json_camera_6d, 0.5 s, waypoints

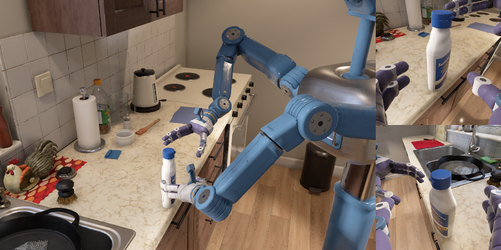R -19 75 1170, -60 60 -52, -77 -28 57, 126, tips 0 -75 146, 12 74 147, -12 74 147. L -25 184 1067, -39 -6 92, 91 -16 38, 85, tips 0 51 146, 12 -51 147, -12 -51 147. Camera 1688, 1 -90 -43
{"right": {"position": [-0.019, 0.075, 1.170], "rotation": [-0.196, -0.746, -0.636, -0.773, -0.282, 0.569], "gripper": 0.126, "thumb": [0.000, -0.075, 0.146], "index": [0.012, 0.074, 0.147], "middle": [-0.012, 0.074, 0.147]}, "left": {"position": [-0.025, 0.184, 1.067], "rotation": [-0.121, -0.985, -0.121, 0.913, -0.159, 0.376], "gripper": 0.085, "thumb": [0.000, 0.051, 0.146], "index": [0.012, -0.051, 0.147], "middle": [-0.012, -0.051, 0.147]}}

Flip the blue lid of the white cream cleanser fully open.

{"right": {"position": [-0.036, 0.083, 1.176], "rotation": [-0.202, -0.739, -0.642, -0.770, -0.285, 0.571], "gripper": 0.126, "thumb": [0.000, -0.075, 0.146], "index": [0.012, 0.074, 0.147], "middle": [-0.012, 0.074, 0.147]}, "left": {"position": [-0.041, 0.183, 1.106], "rotation": [-0.125, -0.985, -0.122, 0.917, -0.161, 0.364], "gripper": 0.073, "thumb": [0.000, 0.047, 0.146], "index": [0.012, -0.048, 0.147], "middle": [-0.012, -0.048, 0.147]}}
